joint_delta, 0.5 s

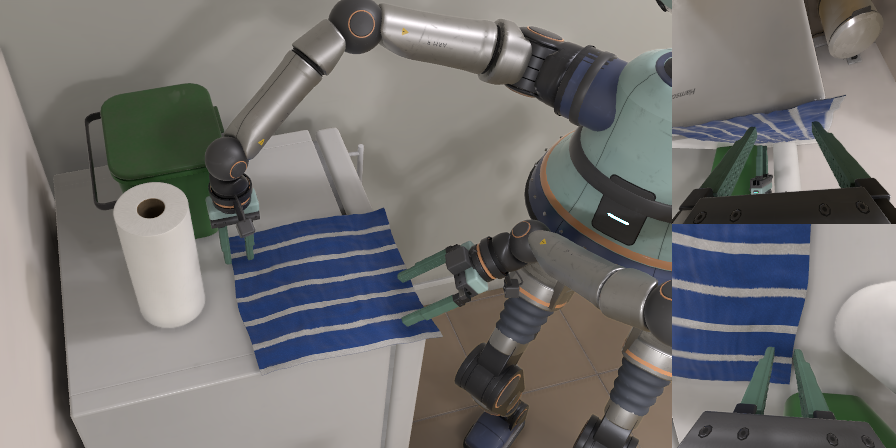R joints -64 131 17 64 -44 56 -66, 475 -510 29, 0 0 -100, 82 -57 0, 27. L joints 83 -12 -117 98 19 -56 96, 361 -227 29, 52 -60 -61, 76 66 -1, 80. Torso joints 350. Camera 1081 198 1113, -53 -42 -74, -64 77 1

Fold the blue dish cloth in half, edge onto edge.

R479502508488505492493501 L493499497493494502499500
